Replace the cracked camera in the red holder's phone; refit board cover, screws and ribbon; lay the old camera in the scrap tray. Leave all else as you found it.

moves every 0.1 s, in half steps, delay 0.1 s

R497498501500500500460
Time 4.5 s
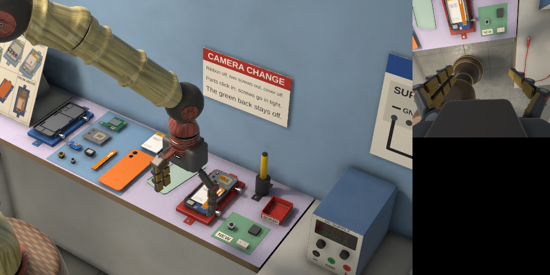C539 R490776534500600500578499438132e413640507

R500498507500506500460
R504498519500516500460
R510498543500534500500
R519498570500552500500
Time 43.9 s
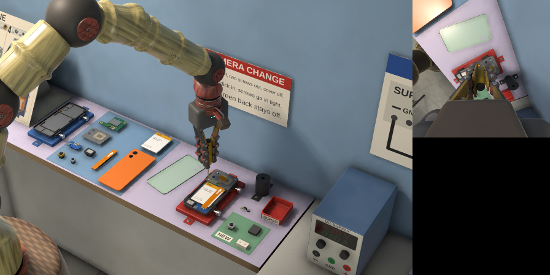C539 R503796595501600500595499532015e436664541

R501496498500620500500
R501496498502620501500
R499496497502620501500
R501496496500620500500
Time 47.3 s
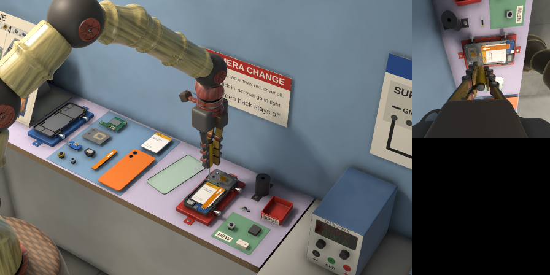C539 R503797595500600500458500409015e437664541

R500502500501382498500
R499502502501382498500
R497502501500382500500
R497502501500382500500
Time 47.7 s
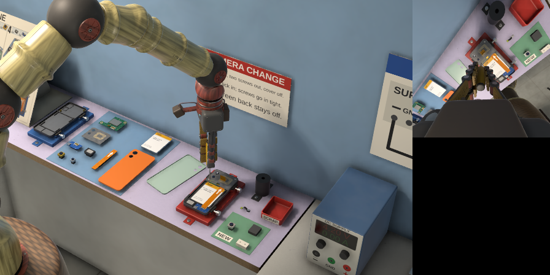C539 R503797595501600500541499409015e437664542

R497502501500382500500
R496502499501382498500
R496502499501382498500
R496502499500382500500
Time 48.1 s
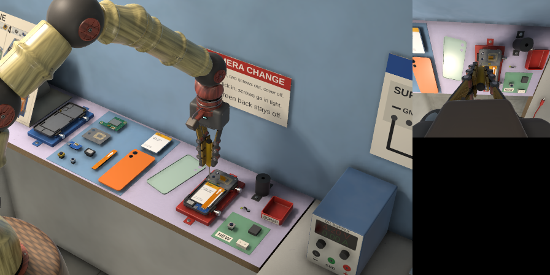C539 R503797595501600500598499482015e437664542

R496502499500382500500
R495502497500382500500
R495500497500382500500
R496496495500384500500
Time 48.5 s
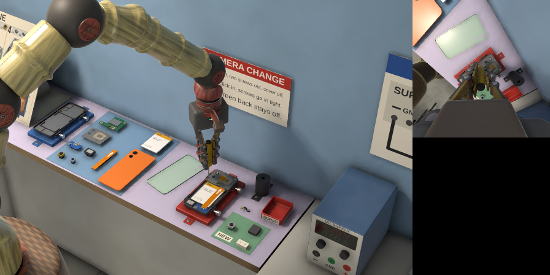C539 R503797595501600501578499563015e437664541

R496496495498384499500
R498496496498384499500
R498496496498384499500
R499496497500388500500
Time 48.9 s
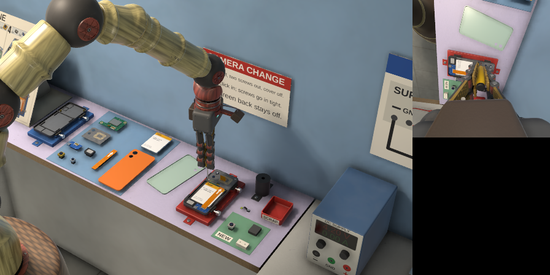C539 R502797595500600500504500600015e437664541

R499496497501414498500
R499496497501448498500
R499492497501476498500
R498488499500500500500
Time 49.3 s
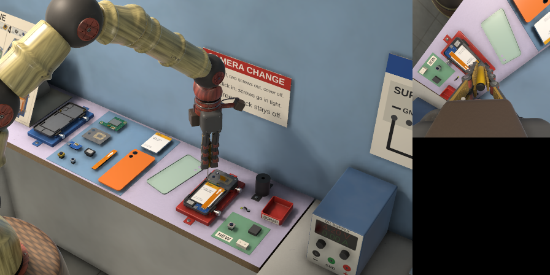C539 R502797595500600501470500596015e436663541

R498490499500548500500
R497494501500592500500
R499496502500614500500
R499496502500618500500
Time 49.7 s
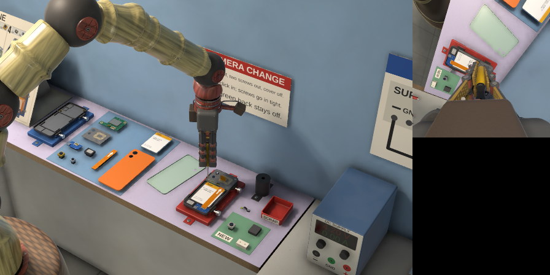C539 R502796595501600500536499593015e436663541

R500498500500620500500
R501498498500620500500
R501498498500620500500
R501496498500620500500
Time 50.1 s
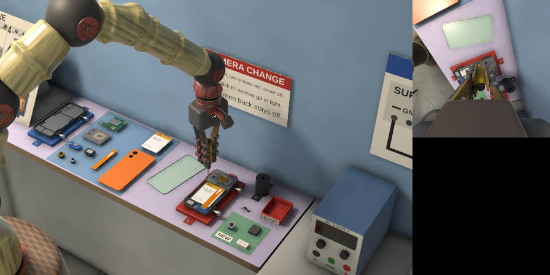C539 R503796595501600500591499542015e436663541

R500496500500620500500
R501496498502620501500
R499496497502620501500
R501496496500620500500
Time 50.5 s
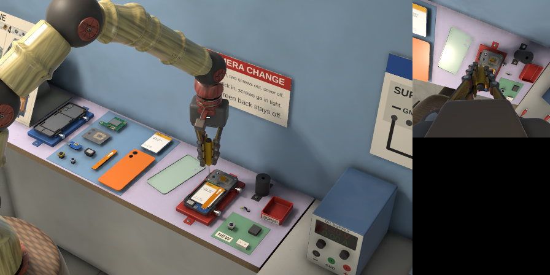C539 R503796595501600500590500457015e437664541

R499496497500620500500
R499498497500620500500
R498498496500620500500
R498496496500620500500
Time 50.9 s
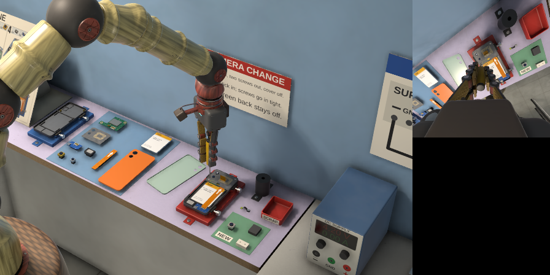C539 R503796595501600500524499403015e437664541

R498496496500620500500
R498496496502620501500
R496496495502620501500
R495496497500620500500
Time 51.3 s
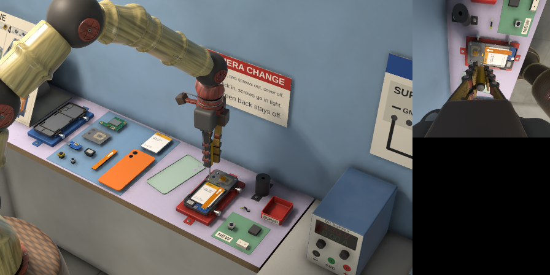C539 R503796594500600500440500420015e437663541

R497496498500620500500
R497498498500612500500
R497502498500572500500
R498506499
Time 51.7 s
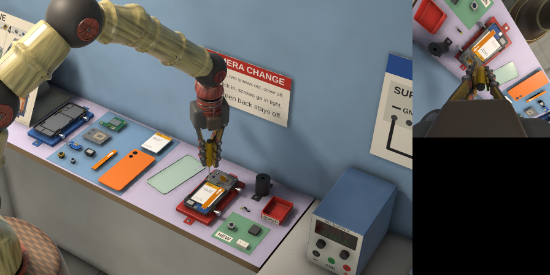C539 R503797594500600500402500483015e437663541

hold
hold
R498496499
hold
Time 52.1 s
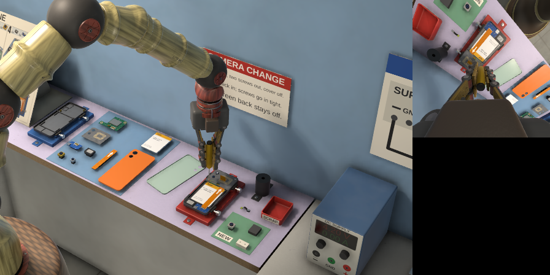C539 R503797594500600500402500482015e437664541

hold
R498492499
R498490499500502500500
R498494499
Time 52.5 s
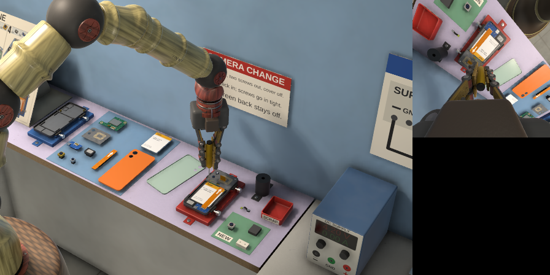C539 R503796594500600500401500483015e437664541

R498502499
hold
hold
hold
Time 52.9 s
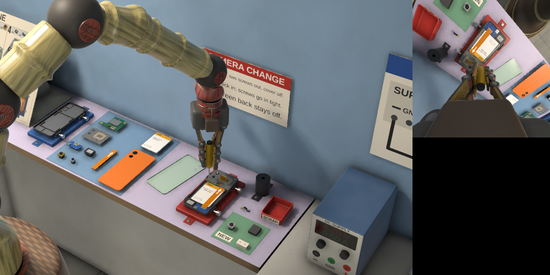C539 R503797594500600500401500483015e437664541

hold
hold
R498498499501452498500
R498498499501404498500
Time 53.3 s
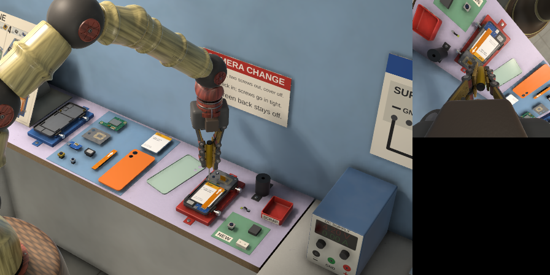C539 R503797594500600500404500471015e437664541

R500496500500384500500
R500496500500384500500
R502496501502384501500
R500498500502384501500
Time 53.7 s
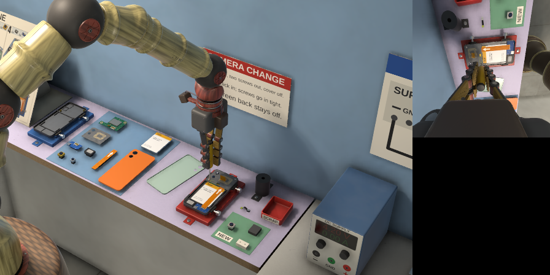C539 R503797594500600500469500405015e437664541

R499496502500384500500
R497496501501384498500
R496496502500384500500
R497496501500384500500
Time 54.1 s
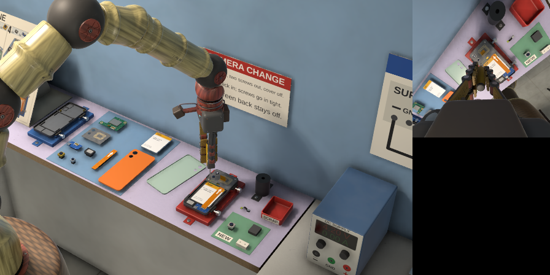C539 R503797595501600500542500409015e437664541

R497498501500384500500
R496498499500384500500
R496496499498382499500
R496496499498382499500
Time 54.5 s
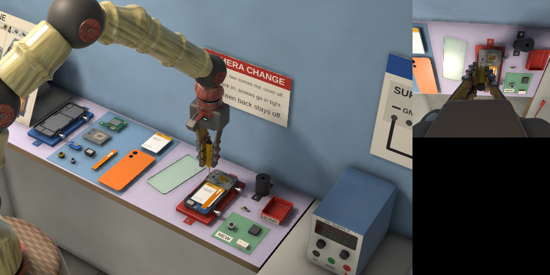C539 R503797595501600500596499472015e437664542

R496496499500384500500
R497496498500384500500
R498496496500384500500
R497496498498384499500
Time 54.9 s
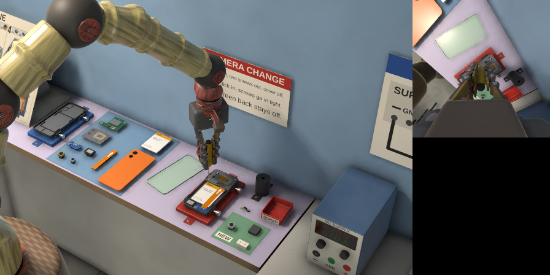C539 R503797595501600501584499554015e437664541

R495496497498384499500
R496496495498382499500
R498498496500384500500
R499498497500390500500
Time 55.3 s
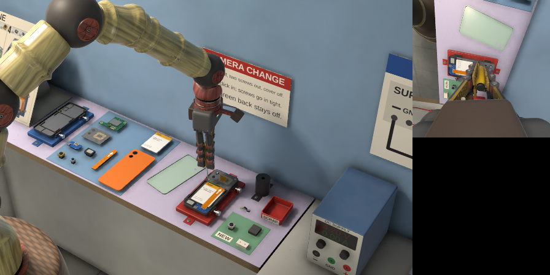C539 R502797595501600500504500600015e436664541

R499496497500416500500
R499496497501446498500
R499492497503474499500
R498488499501500498500
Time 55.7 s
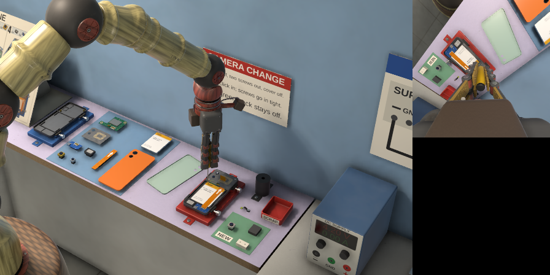C539 R502797595501600501470500595015e436664541

R498488499500548500500
R497494501500592500500
R499496502500616500500
R499496502500620500500
